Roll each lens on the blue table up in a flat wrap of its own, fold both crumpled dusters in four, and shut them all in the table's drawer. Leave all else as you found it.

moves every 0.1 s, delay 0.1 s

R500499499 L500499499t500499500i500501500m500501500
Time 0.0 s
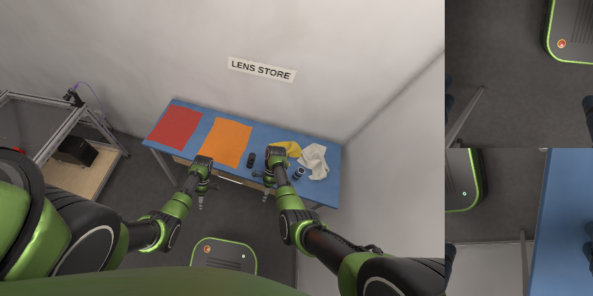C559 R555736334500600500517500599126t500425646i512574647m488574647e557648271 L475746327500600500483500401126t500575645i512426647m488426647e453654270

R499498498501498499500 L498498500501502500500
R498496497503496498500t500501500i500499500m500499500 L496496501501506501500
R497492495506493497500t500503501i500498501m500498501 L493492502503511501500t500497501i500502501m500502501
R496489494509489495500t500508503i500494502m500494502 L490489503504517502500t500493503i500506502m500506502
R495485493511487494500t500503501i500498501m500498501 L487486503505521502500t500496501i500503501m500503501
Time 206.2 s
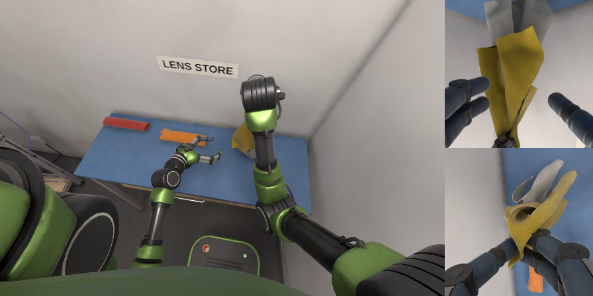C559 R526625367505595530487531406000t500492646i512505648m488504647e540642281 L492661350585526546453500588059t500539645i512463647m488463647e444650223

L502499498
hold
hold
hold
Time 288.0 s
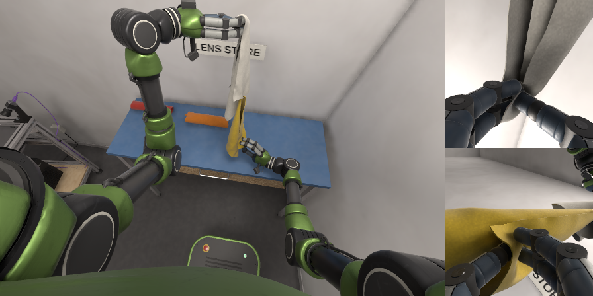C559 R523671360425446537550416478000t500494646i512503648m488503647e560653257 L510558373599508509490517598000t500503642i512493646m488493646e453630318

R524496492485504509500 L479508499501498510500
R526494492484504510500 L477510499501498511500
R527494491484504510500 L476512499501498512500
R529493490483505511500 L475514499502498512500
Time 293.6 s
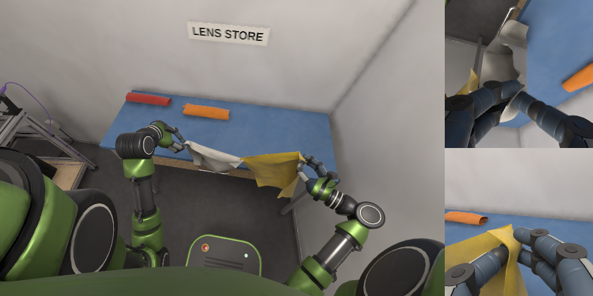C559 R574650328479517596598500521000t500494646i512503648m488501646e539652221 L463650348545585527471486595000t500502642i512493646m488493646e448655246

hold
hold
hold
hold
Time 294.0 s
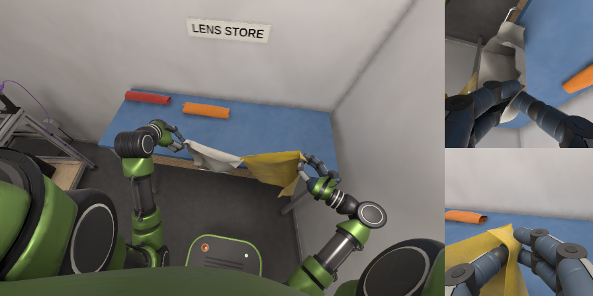C559 R574649328479517596598500521000t500494646i512503648m488501646e539652221 L463649348545585527471485595000t500502642i512493646m488493646e448655247

hold
hold
hold
hold
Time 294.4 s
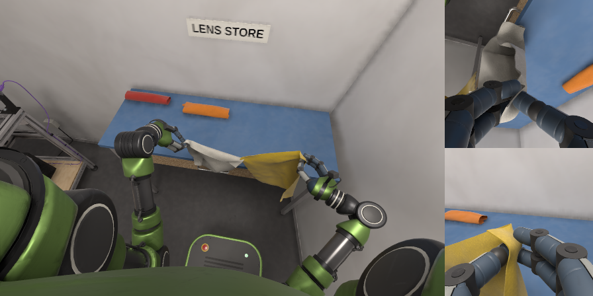C559 R574649328479517596598500521000t500494646i512503648m488501646e539652221 L463649348545585527471486595000t500502642i512493646m488493646e448655247

hold
hold
hold
hold
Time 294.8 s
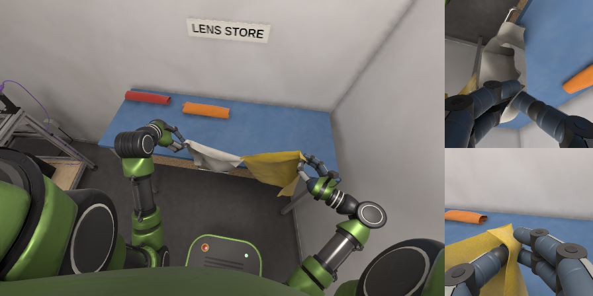C559 R574649328479517596598500521000t500494646i512503648m488501646e539652221 L463649348545585527471486595000t500502642i512493646m488493646e448655247

hold
hold
hold
hold
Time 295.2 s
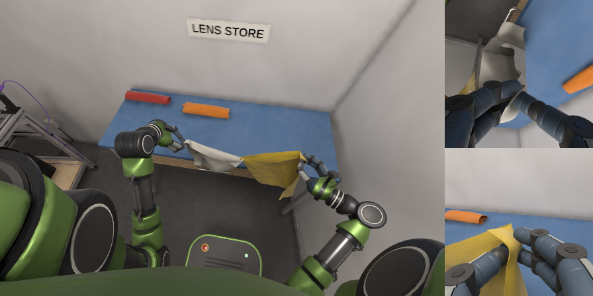C559 R574649328479517596598500521000t500494646i512503648m488501646e539652221 L463649348545585527471486595000t500502642i512493646m488493646e448655247

hold
hold
hold
hold
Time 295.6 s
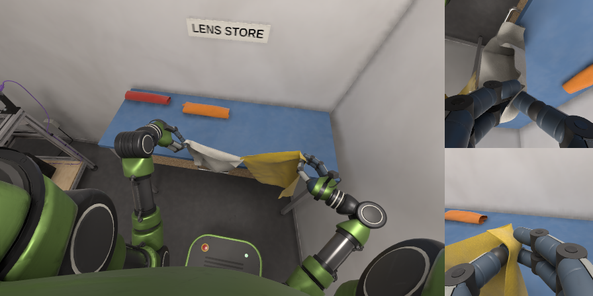C559 R574649328479517596598500521000t500494646i512503648m488501646e539652221 L463649348545585527471486595000t500502642i512493646m488493646e448655247

hold
hold
hold
hold
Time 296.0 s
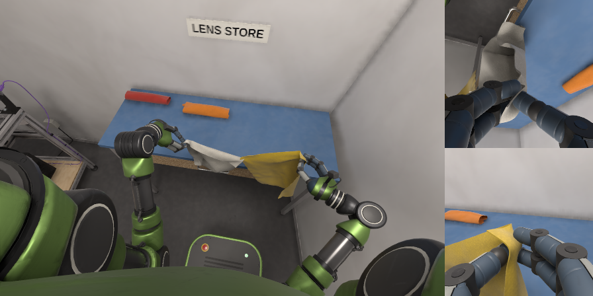C559 R574649328479517596598500521000t500494646i512503648m488501646e539652221 L463649348545585527471486595000t500502642i512493646m488493646e448655247

hold
R498499498501499501500 L496499497499500500500
R496499497502499501500 L492499495497499501500
R493500495503497501500 L487498491495498501500
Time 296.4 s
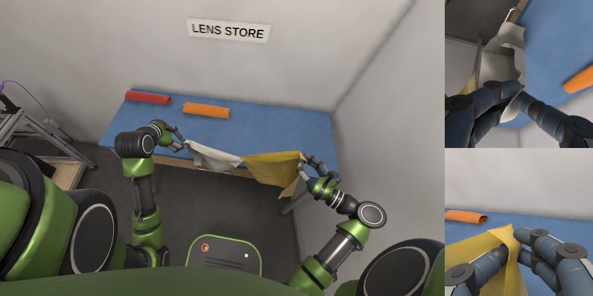C559 R574649328479517596598500521000t500494646i512503648m488501646e539652221 L462649348545585526471486595000t500502642i512493646m488493646e448655247

R491500493505496501500 L483498489493498502500
R489500492506495502500 L480499487491497502500
R489500492506495502500 L479499486491498502500
R488501493506495502500 L478499486490497502500
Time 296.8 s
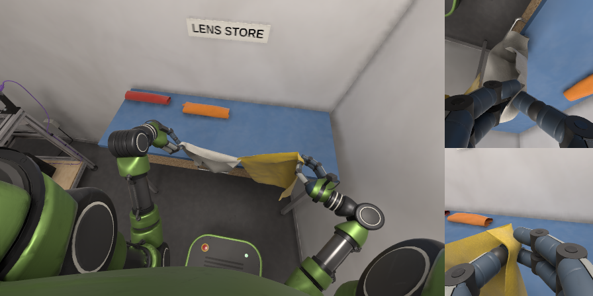C559 R571649327475512596597500525000t500494646i512503648m488501646e538652220 L457649345543588521469492595000t500502642i512493646m488493646e448655250

R488501493506495502500 L478498485490498502500
R488501493507495502500 L478498486490497502500
R489501492506495502500 L479498486491498502500
R490500493505495502500 L482499488492498502500
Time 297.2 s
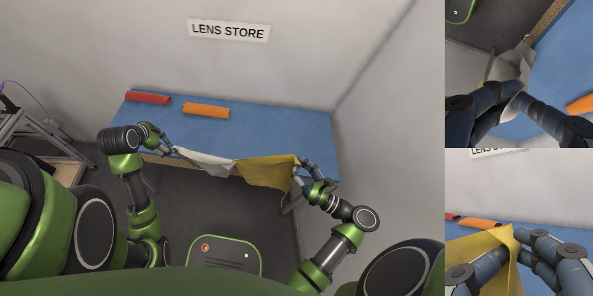C559 R568650325470506595596500530000t500494646i512503648m488501646e537652219 L451649341541590514467500594000t500502642i512493646m488493646e448655253

R493500495504496501500 L486499491494498502500
L491499494
R498500498
L499499498499500501500
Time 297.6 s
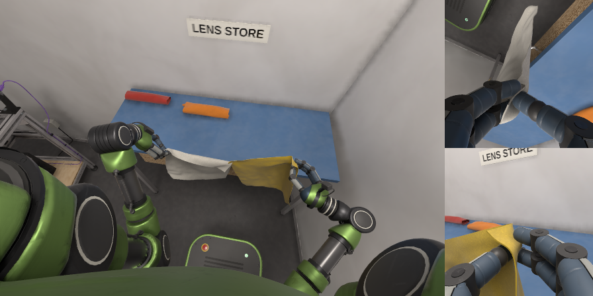C559 R565650323466501594594500534000t500494646i512503648m488501646e537652219 L446649338539592508465507593000t500502642i512493646m488493646e447655256

hold
hold
hold
hold
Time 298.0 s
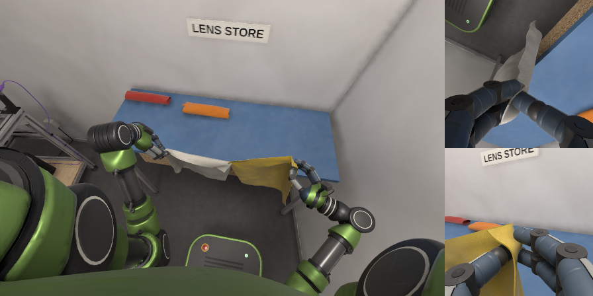C559 R565650323466500594594500534000t500494646i512503648m488501646e537652219 L446649338539592508465507593000t500502642i512493646m488493646e447655257

hold
hold
hold
hold
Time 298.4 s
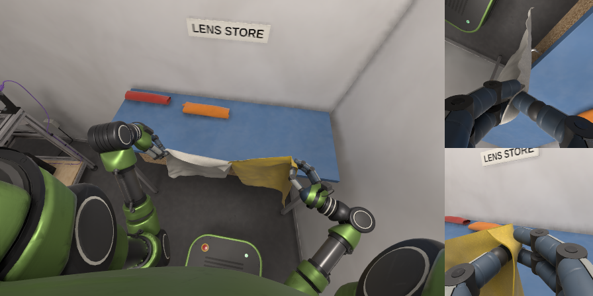C559 R565650323466500594594500534000t500494646i512503648m488501646e537652219 L446649338539592508465507593000t500502642i512493646m488493646e447655257

hold
hold
hold
hold
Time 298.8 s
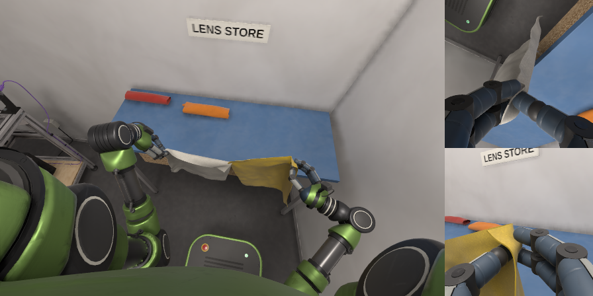C559 R565650323466500594594500534000t500494646i512503648m488501646e537652219 L446649338539592508465507593000t500502642i512493646m488493646e447655257

hold
hold
hold
hold
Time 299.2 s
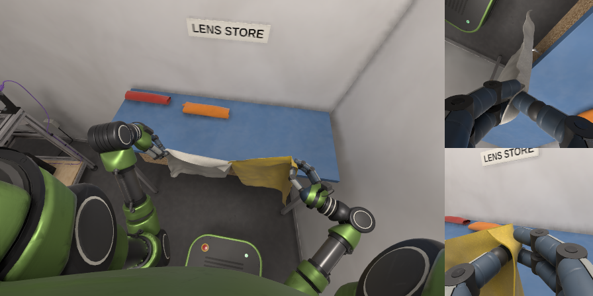C559 R565650323466500594594500534000t500494646i512503648m488501646e537652219 L446649338539592508465507593000t500502642i512493646m488493646e447655257

hold
hold
hold
hold
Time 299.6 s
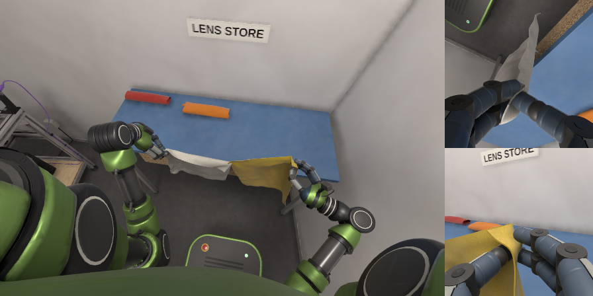C559 R565650323466500594594500534000t500494646i512503648m488501646e537652219 L446649338539592508465507593000t500502642i512493646m488493646e447655257

hold
hold
hold
hold
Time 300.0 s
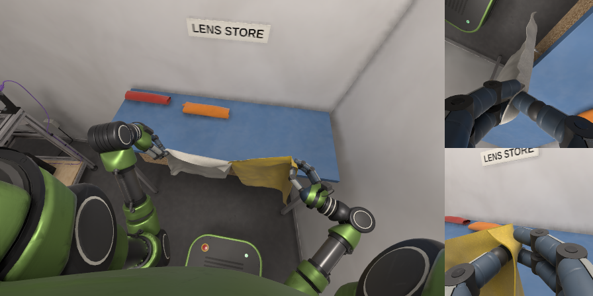C559 R565650323466500594594500534000t500494646i512503648m488501646e537652219 L446649338539592508465507593000t500502642i512493646m488493646e447655257

hold
hold
hold
hold
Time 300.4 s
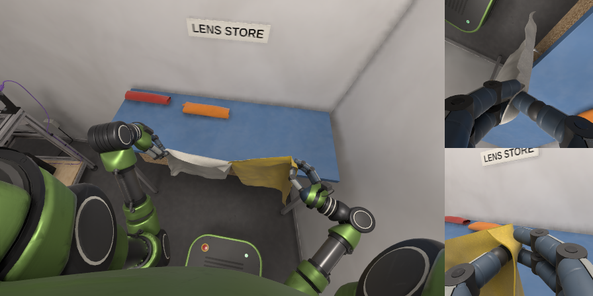C559 R565650323466500594594500534000t500494646i512503648m488501646e537652219 L446649338539592508465507593000t500502642i512493646m488493646e447655257

hold
hold
R501500503499499501500 L500501504
R502502508497498501500 L500503511501500499500
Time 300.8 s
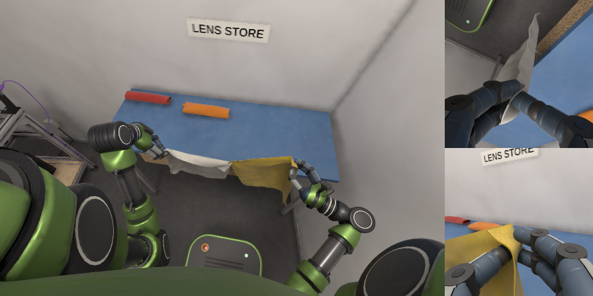C559 R565650323466500594594500534000t500494646i512503648m488501646e537652219 L446649338539592508465507593000t500502642i512493646m488493646e447655257

R503504515495497502500 L500505521
R504507521493496502500 L501507528502499499500
R505508525492495502500 L501509533503499500500
R505509527492494502500 L502510535503498500500
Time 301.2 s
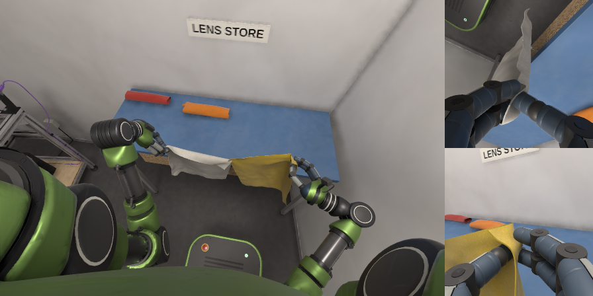C559 R566651328463505593593503537000t500494646i512503648m488501646e543653223 L446650344539591508465507593000t500502642i512493646m488493646e446655261

R506510527492494502500 L502510536504498500500
R506510527491494502500 L503511535
R506511527490494502500 L503512534503499499500
R505511527489494503500 L504512533503499499500
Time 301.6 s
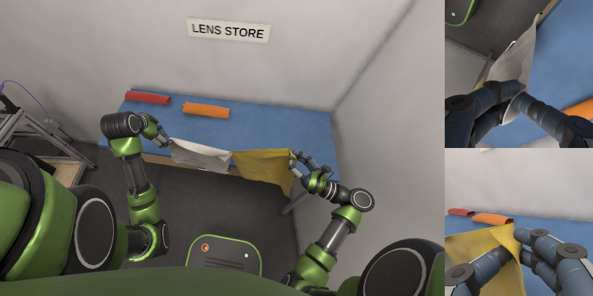C559 R567654335457511590590508542000t500494646i512503648m488501646e549655229 L447653354539591512463504593000t500502642i512493646m488493646e445655265

R505512526487495503500 L505513533
R505511525485496504500 L505513532
R505511524484497504500 L505513530
R505511523483497505500 L505513529
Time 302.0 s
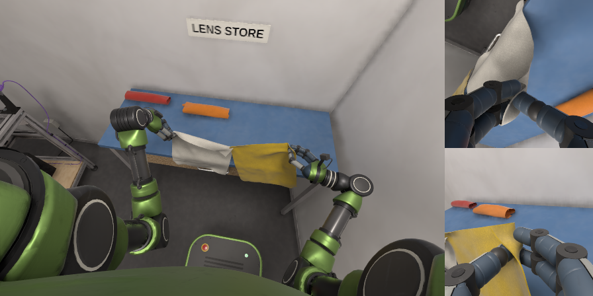C559 R569659345451522584587518546000t500494646i512503648m488501646e559655239 L448658366540591514463503593000t500502642i512493646m488493646e445654271

R504512523483497505500 L505514528
R504513522482497505500 L505514528
R504513523482496505500 L505515528
R505514523482496505500 L505515528
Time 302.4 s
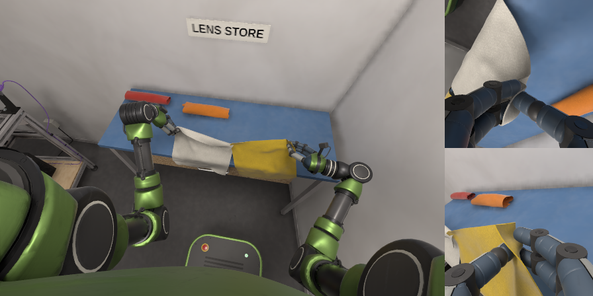C559 R570662351447533578584530545000t500494646i512503648m488501646e563654246 L450662374540591514463502593000t500502642i512493646m488493646e444653275

R505514524482497505500 L505516528
R505515524482497504500 L505516528500500501500
R504515524482498504500 L505517528499500501500
R505516524482499503500 L505517528498501501500
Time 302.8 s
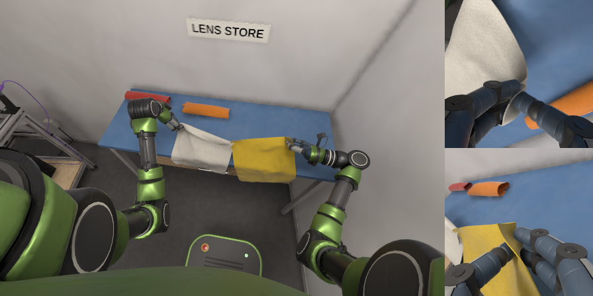C559 R571667358442544569581543541000t500494646i512503648m488501646e569652255 L451667383540591514463503593000t500502642i512493646m488493646e444652280

R504517525482500503500 L504518528
R504518526482500503500 L504519528497501500500
R505519526482500503500 L504520528497501500500
R505519527482500503500 L505520528497501501500
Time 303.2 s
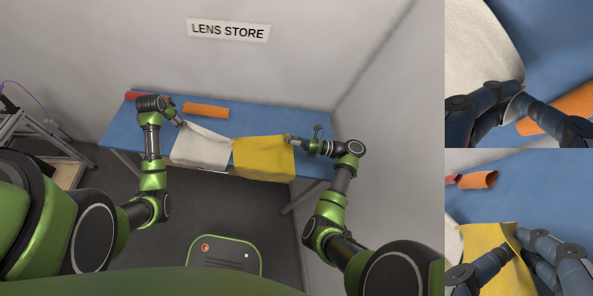C559 R572673366439554558578553533000t500494646i512503648m488501646e574648265 L453673392539591511464504593000t500502642i512493646m488493646e444649287

R505519527482501503500 L505519528497501501500
R505519526482501502500 L505519527497502501500
R505519526482501502500 L504520527497502501500
R504519526482500502500 L504519525497502501500
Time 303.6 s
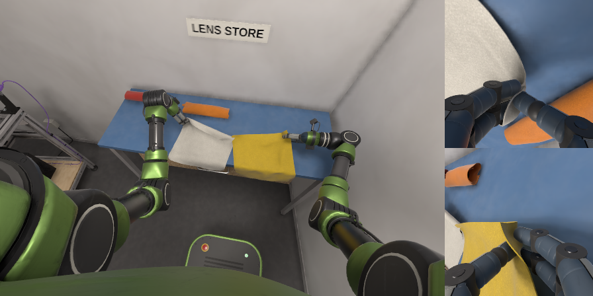C559 R574680374437562547576561521000t500494646i512503648m488501646e580642277 L454679400539592507465508593000t500502642i512493646m488493646e444646296

R504516522485500502500 L504516521497501501500
R503511516488500502500 L503512516
R502506508
L500503503500500500500
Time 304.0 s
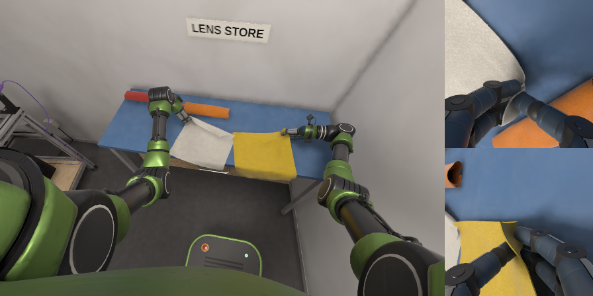C559 R575686381435567536575566511000t500494646i512503648m488501646e586631290 L456685407538592503467511594000t500502642i512493646m488493646e444641303

L500500500
hold
hold
R499499499
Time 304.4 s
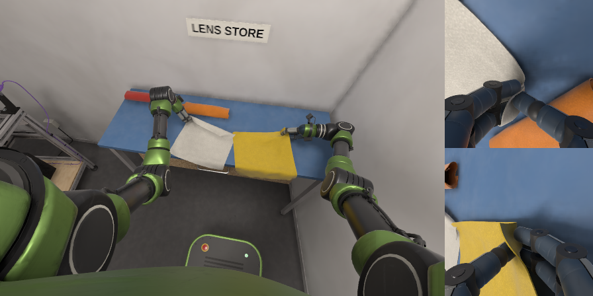C559 R576686382435568534574566509000t500494646i512503648m488501646e587629293 L456686409538592502467511594000t500502642i512493646m488493646e444641304

hold
hold
hold
hold
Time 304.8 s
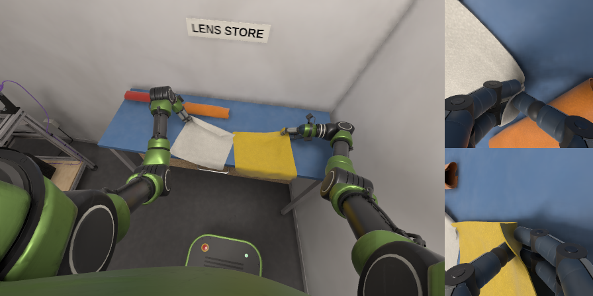C559 R575686382435568534574566508000t500494646i512503648m488501646e587629293 L456686409538592502467511594000t500502642i512493646m488493646e444641304

hold
hold
hold
hold
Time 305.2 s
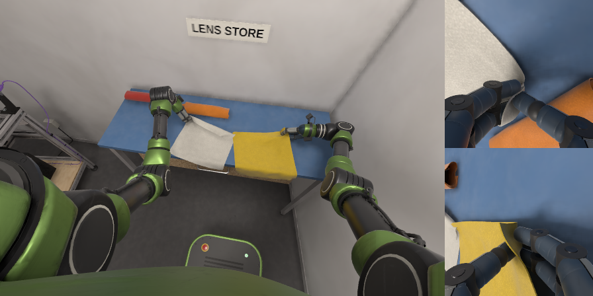C559 R575686382435568534574566508000t500494646i512503648m488501646e587629293 L456686409538592502467511594000t500502642i512493646m488493646e445641304

hold
R500501501502500498500 L499502499498501500500
R501504504503501497500 L499506499497501500500
R502506507505501495500 L499508499496502501500
R502506508505502495500 L499510499495502501500
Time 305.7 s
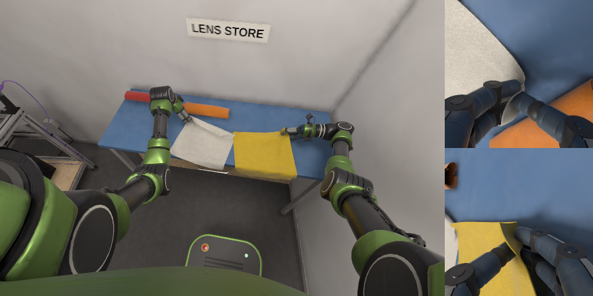C559 R576687383436569535575565509000t500494646i512503648m488501646e587629293 L456687409538592501467513594000t500502642i512493646m488493646e444640305

R502506508506502495500 L499510499495502501500
R502506507505502495500 L499509499495502501500
R501504505504501496500 L499506499
L499503499
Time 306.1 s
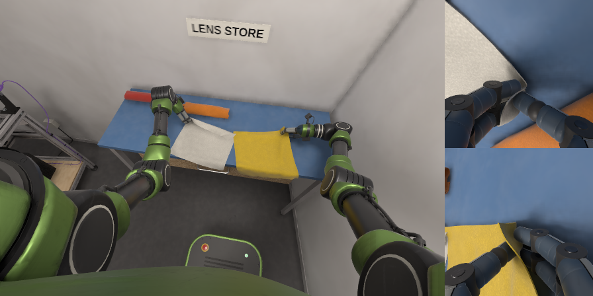C559 R576689386440570540579561511000t500494646i512503648m488501646e587628294 L455690408537593495469517593000t500502642i512493646m488493646e444638308

R500500500
hold
hold
hold
hold
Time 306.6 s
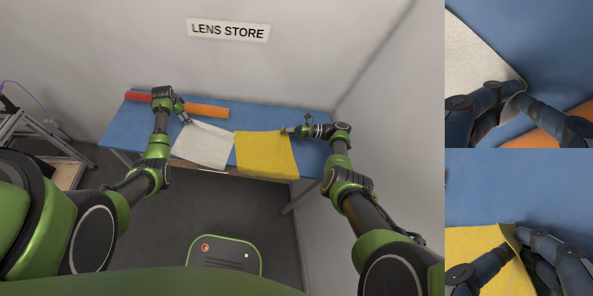C559 R577690387442570542580559512000t500494646i512503648m488501646e587628294 L455691408537593494469519593000t500503642i512493646m488493646e444638309

hold
hold
R499498498
hold
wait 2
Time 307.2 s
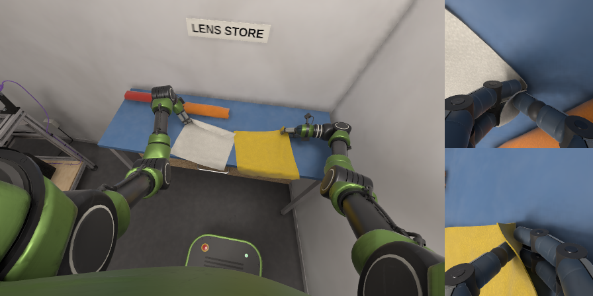C559 R577690387442570542580559512000t500494646i512503648m488501646e586628294 L455691408537593494469519593000t500503642i512493646m488493646e444638309

R500497498i500484492m500488494
R501497498t500514493i500488494m500492496
Rt500501498i500501497m500504499
R501497497t500499499i500503498m500505500
R501497497t500489500i500512499m500514501
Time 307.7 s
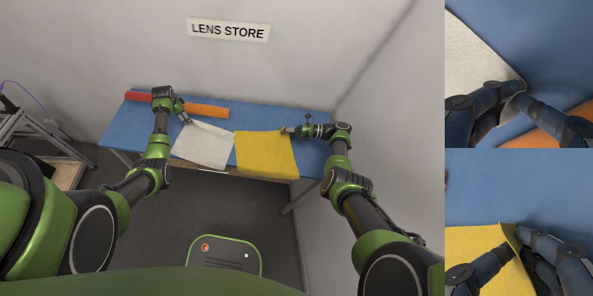C559 R577690386442570542580559512000t500494645i512504648m488502646e586628294 L455691408537593494469519593000t500503642i512493646m488493646e444638309

R501497497t500487500i500513499m500514500
R501497498i500511500m500511500
Rt500496500i500504500m500504500
Rt500501500
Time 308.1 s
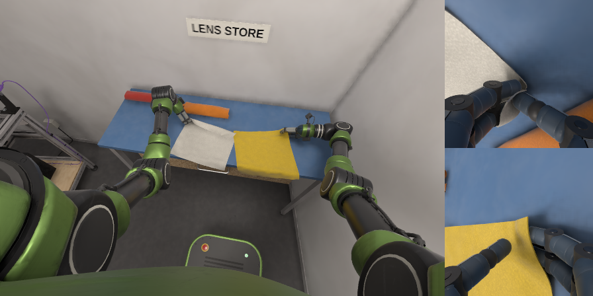C559 R577689386442570542580559512017t500482645i512516646m488516646e586629293 L455691408537593494469519593000t500503642i512493646m488493646e444638309

Rm500499500
Rm500499500
hold
hold
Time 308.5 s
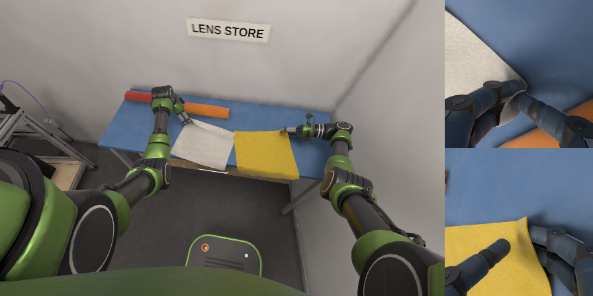C559 R578689386442570542580559512016t500483645i512517646m488517646e587629293 L455691408537593494469519593000t500503642i512493646m488493646e444638309

R505492494t500498500i500501500m500502500
R511484490501500499500t500496500i500503500m500504500
R514476486503498496500
R511472484506496492500
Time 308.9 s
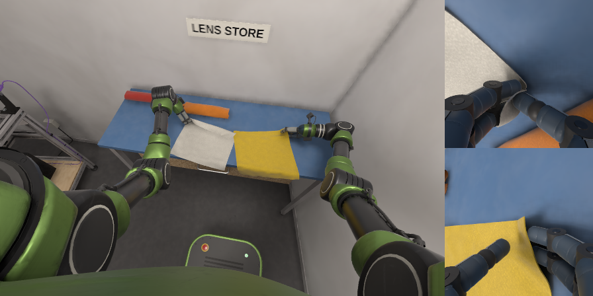C559 R579688385442570542580559512019t500481645i512518646m488518646e587630292 L455691408537593494469519593000t500503642i512493646m488493646e444638309

R505471485509494487500
R498473488511493484500
R494476491512492482500
R491479493513492481500t500499500i500501500
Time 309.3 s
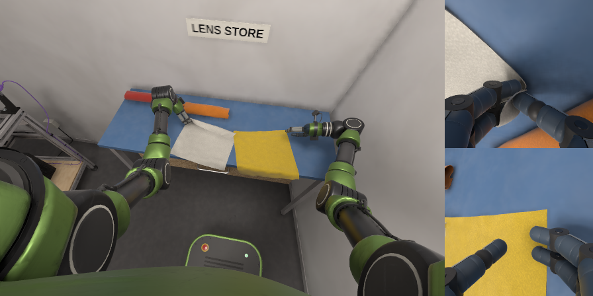C559 R581680381448573545585548520023t500479645i512520646m488520646e583636285 L455691408537593494469519593000t500503642i512493646m488493646e444638309

R491482495513491481500
R489484495513491481500
R488485496513491481500
R487487495513491481500m500501500
